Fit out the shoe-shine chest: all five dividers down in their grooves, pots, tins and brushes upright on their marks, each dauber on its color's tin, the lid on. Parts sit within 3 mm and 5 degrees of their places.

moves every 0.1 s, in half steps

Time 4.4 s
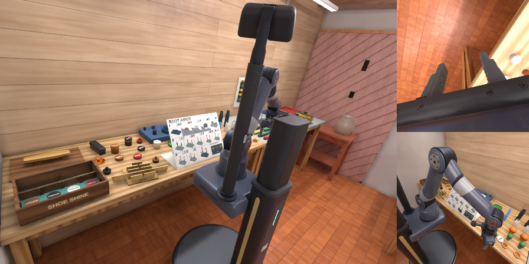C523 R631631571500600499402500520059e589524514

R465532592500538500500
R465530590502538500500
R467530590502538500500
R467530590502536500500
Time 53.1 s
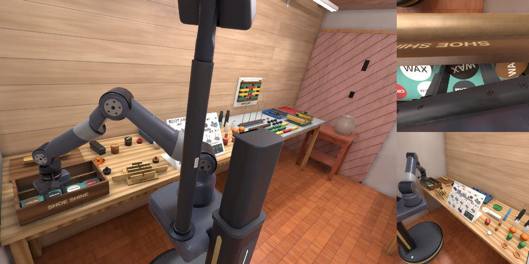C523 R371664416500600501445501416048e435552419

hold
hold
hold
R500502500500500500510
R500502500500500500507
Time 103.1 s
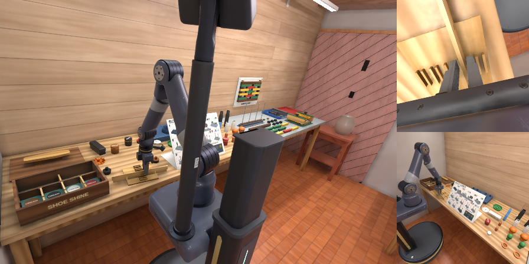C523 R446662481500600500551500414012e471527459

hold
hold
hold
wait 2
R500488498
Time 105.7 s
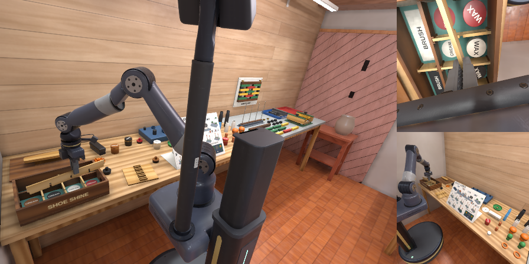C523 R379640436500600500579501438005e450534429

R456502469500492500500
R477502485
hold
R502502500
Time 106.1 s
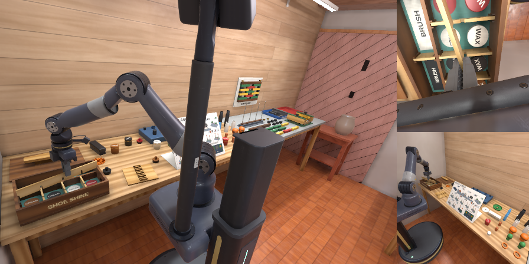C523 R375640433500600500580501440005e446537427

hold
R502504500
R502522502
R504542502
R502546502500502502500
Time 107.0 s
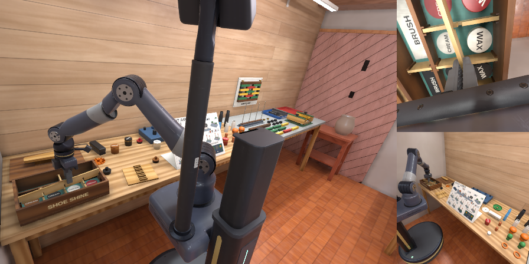C523 R375650433499600500575501434005e443541428

R506508498500524500500
R506508498500514500500
R504508500500506500500
R504508502
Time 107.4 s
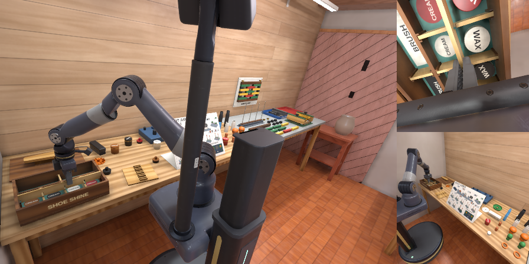C523 R376651432499600501567501426005e443542427

R504508500
hold
R504504500
R502504500
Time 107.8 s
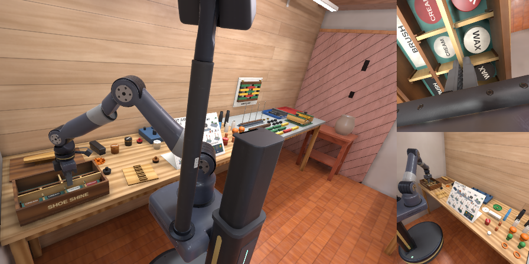C523 R376652432499600501567501426005e443542427

R502506502
hold
hold
hold
R502510502
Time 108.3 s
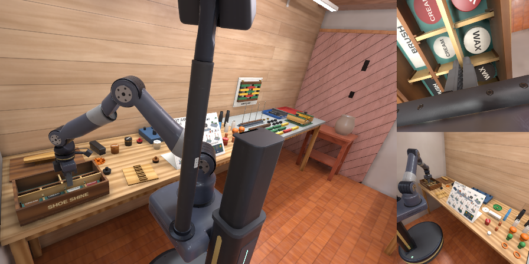C523 R376653432499600501567501425005e442542427

R502518502
R502518502
R502510502
R504506500498500502500
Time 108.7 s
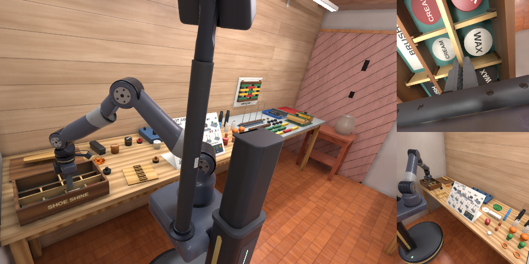C523 R376656432499600501567501425005e441544428

R506506500
R506506500
R506508500
R504508500
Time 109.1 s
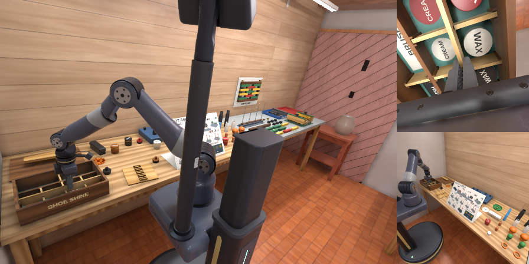C523 R376656432498600500567501426005e441543428

R504506500500500498500
R502504498
R502504498
hold
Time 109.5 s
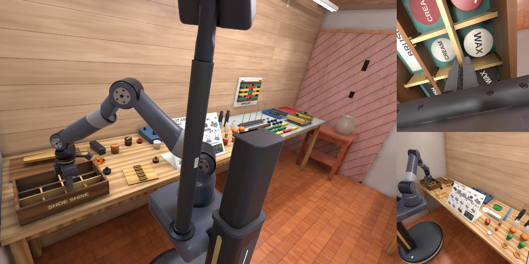C523 R376657432499600500567501426005e441544428

R502504500
hold
hold
hold
R502512500
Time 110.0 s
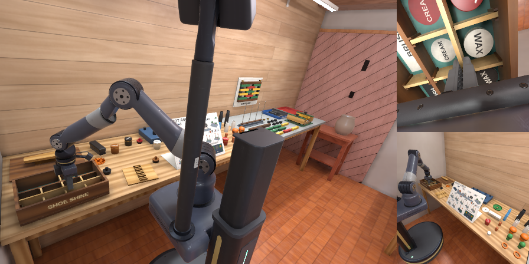C523 R376657432499600500567501426005e441544428

R502522500
R502522500
R502514500
hold
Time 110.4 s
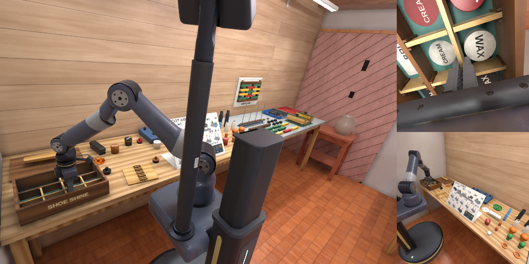C523 R376661432499600500567501426005e439546428

hold
R502502500
hold
R502502500500500500511
hold
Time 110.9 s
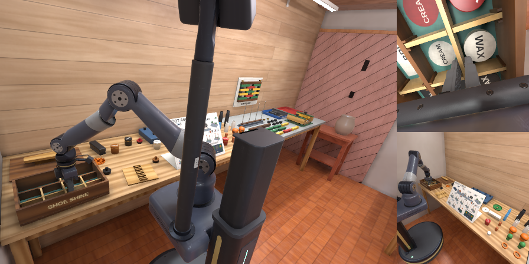C523 R376661432499600500567501426014e439546428

hold
hold
R500498500
R500480500
R502456502
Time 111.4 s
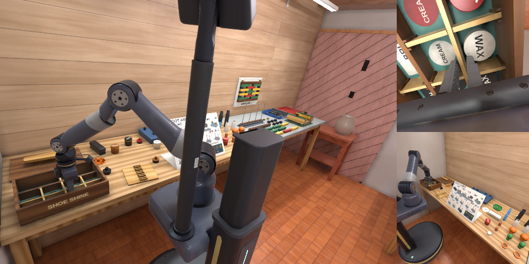C523 R376660432499600500567501426016e440546428

R504428504
R507408512500500500534
R520414539
R534432570
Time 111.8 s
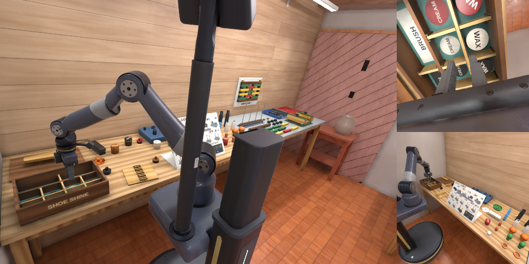C523 R377644434499600500567501426025e448536429

R543448589
R547456593
R547460593
R547460595500502500500
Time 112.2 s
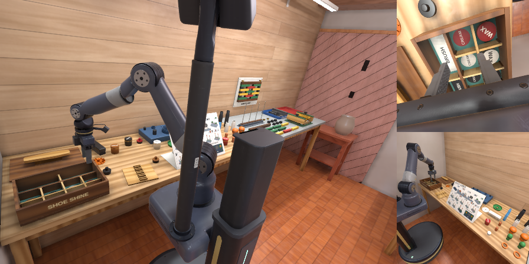C523 R387632455499600500567501426050e457529437

R546460597
R548460597
R549460595
R547460595
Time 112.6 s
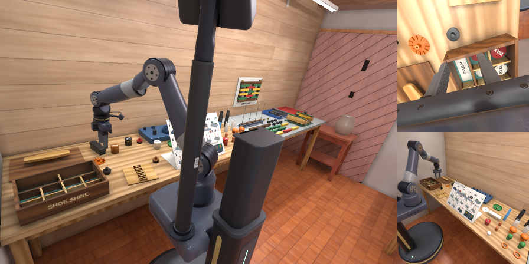C523 R398622476499600500566501425050e466525445

R545462593
R547462595
R547460595
R543464587
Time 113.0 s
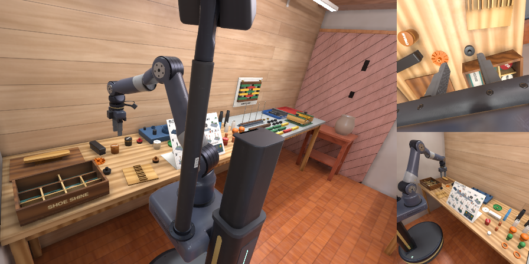C523 R408614496499600500566500425050e472523451

R536470572
R525480552
R514490527
hold
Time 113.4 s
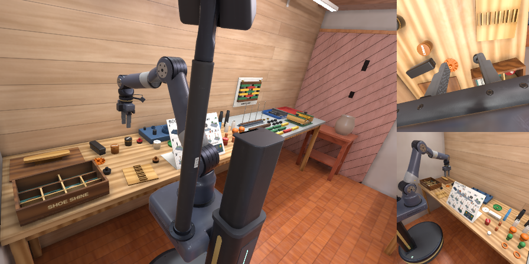C523 R414609508499600500566500425050e475523456

hold
hold
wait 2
B501496500
B503488500
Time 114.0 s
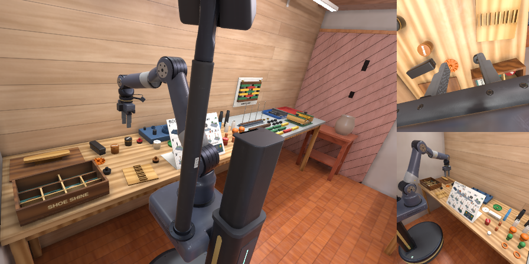C523 R414609508499600500566501425050e475523456

B505478500
B506469500
B508461500
B510454500
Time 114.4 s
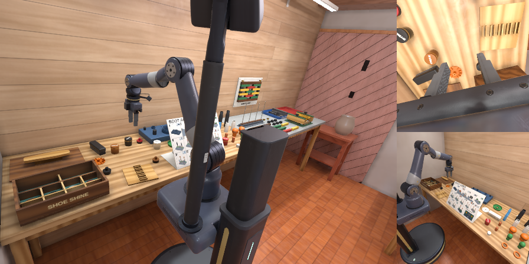C523 R422609517499600500566501425050e483523466

B512448500
B513443500
B513439500
B514435500
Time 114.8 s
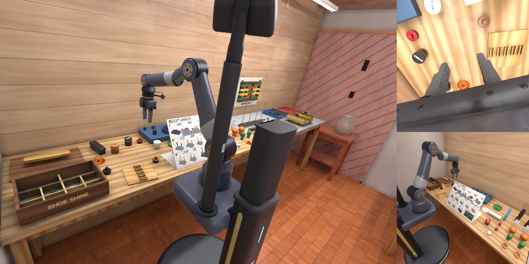C523 R436609534499600500566501425050e499523485

B515432500
B515431500
B514433500
B514434500
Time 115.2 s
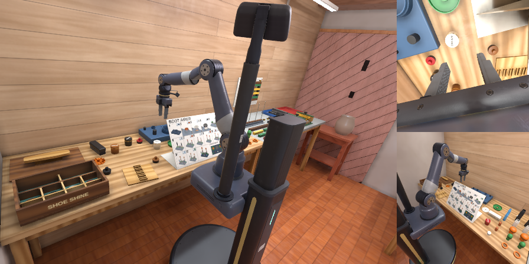C523 R458609560499600500566501425050e519523508

B514437500
R500502500 B513440500
B512445500
B511451500
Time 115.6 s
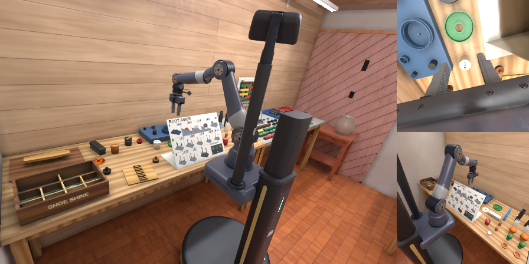C523 R475609581499600500566500425050e536523529

B509458501
B508464501
B506473500
B504482499
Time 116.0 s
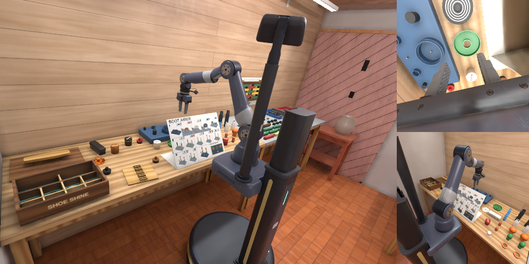C523 R485609593499600500566500425050e546523541

B502491500
hold
hold
hold
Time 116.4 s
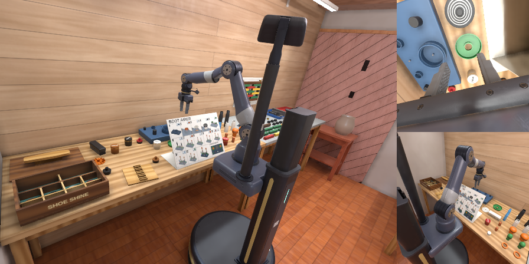C523 R486609595499600500566500425050e547523543

hold
R521512513
R544522529
R568532544
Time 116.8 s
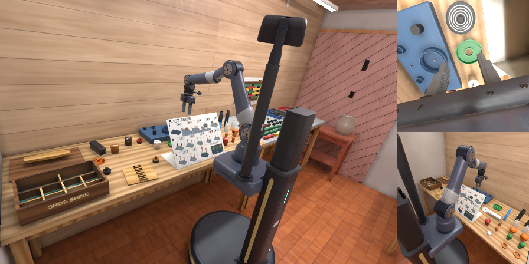C523 R492612599499600500566501425050e549523544

R579538553
R587542557
R587542557
R585542557
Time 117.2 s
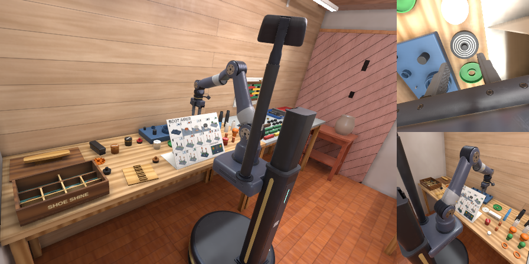C523 R509619609499600500566500425050e555523550

R583542557
R585542557502502498500
R583542555
R585542555
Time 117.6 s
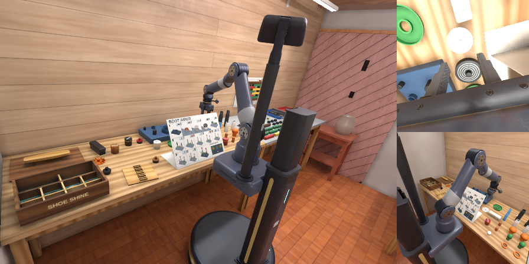C523 R529629623500600500566500425050e560526558

R585542557
R583542557
R581546555500502500500
R577554551
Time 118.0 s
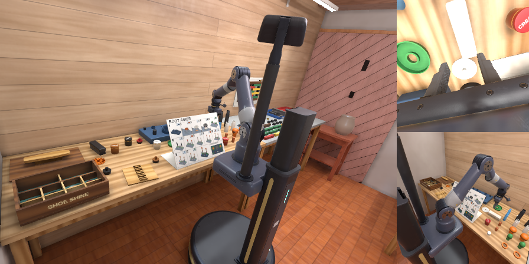C523 R545637633499600500565500424050e567531568

R570562544
R546558531
R525550515
R508530506
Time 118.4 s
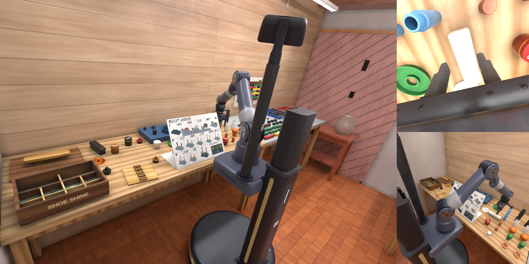C523 R556650640499600499565500424050e570538576

hold
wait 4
R500500498
hold
R500502498
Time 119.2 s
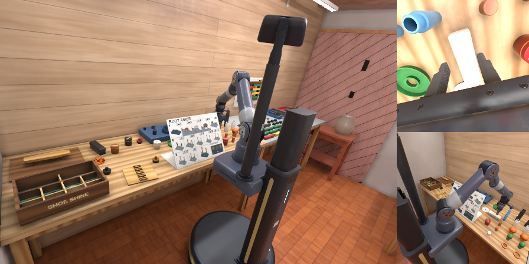C523 R556650640500600500565500424050e570539577

hold
hold
R487518483
R476534469
R480544473
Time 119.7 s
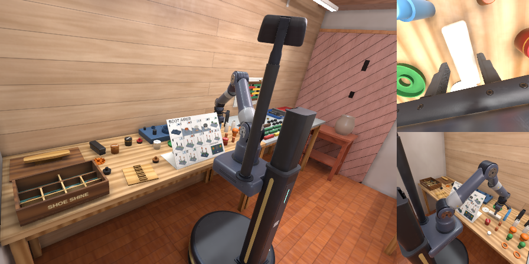C523 R553655636500600500565500424050e569539577

R493542490
R500528498500502500500
R500514500
hold
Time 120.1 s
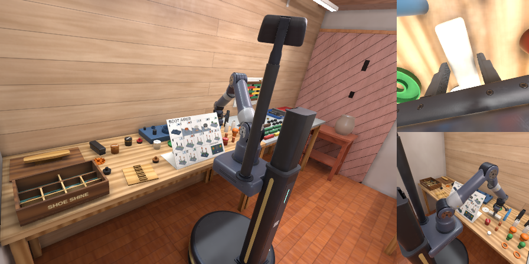C523 R552660636500600500564500424050e567542579

hold
R502500500500500500484
hold
hold
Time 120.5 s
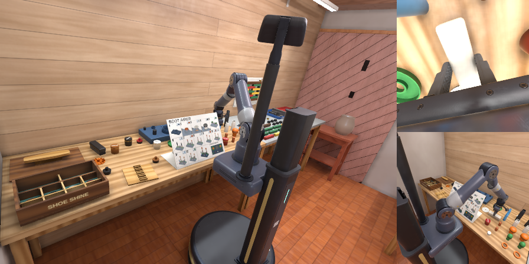C523 R552660636500600500564500424042e567542579

hold
hold
R500502500500500500492
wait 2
R500480498
R500454498
